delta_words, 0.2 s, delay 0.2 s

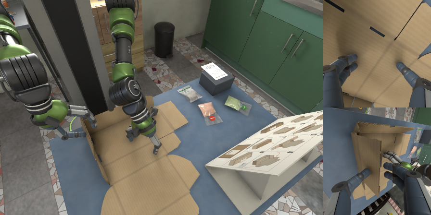R -223 499 327, 56 81 16, 65 -55 52, 30, tips 0 -24 145, 12 22 146, -12 23 147. L -48 622 343, -4 100 -5, 83 1 -56, 88, tips 0 53 145, 12 -51 145, -12 -52 146. Base. Camera 640, 2 77 64, 100 -3 0

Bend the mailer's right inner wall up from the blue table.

R right 4 up 12 away 1 tipnear 1 tipright 1 close 2t500501500i500500500m500500500 L down 14 away 5 tipnear 1 ccw 1 open 1t500500500i500500502m500501500 B500500500
